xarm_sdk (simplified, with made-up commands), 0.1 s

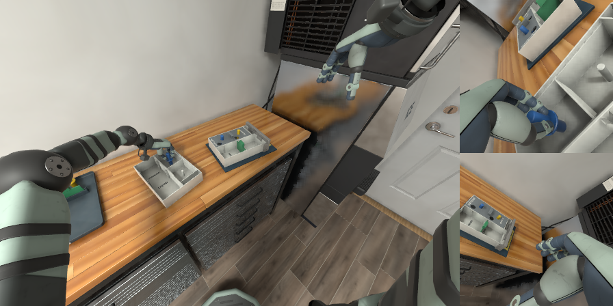R 446 -285 1457, 0 1 -100, 100 0 0, 81, tips 13 -10 103, 18 89 104, 3 90 105, -11 90 102. L 667 195 1088, 4 -2 -100, -63 78 -4, 8, tips 14 -29 104, 18 -49 105, 3 -50 105, -11 -44 103. Base. Head -8 43. Camera 138 -11 1579, 72 -10 -69, -14 -99 0
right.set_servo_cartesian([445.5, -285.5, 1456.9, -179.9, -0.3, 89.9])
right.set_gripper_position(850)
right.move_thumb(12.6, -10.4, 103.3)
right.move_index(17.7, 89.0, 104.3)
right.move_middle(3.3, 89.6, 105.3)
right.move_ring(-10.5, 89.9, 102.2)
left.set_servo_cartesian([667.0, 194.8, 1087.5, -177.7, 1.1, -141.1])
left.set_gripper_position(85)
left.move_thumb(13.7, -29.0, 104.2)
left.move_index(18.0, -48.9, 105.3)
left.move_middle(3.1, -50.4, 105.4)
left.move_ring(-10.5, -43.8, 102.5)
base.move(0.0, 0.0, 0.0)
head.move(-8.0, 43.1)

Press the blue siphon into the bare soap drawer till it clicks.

right.set_servo_cartesian([445.1, -285.6, 1456.9, -179.9, -0.3, 89.9])
right.move_thumb(12.5, -10.3, 103.3)
left.set_servo_cartesian([667.0, 194.6, 1088.6, -177.6, 1.2, -141.1])
left.set_gripper_position(81)
left.move_thumb(13.7, -28.4, 103.6)
left.move_index(18.0, -49.8, 105.3)
left.move_middle(3.1, -50.9, 104.9)
base.move(-0.1, 0.0, 0.0)
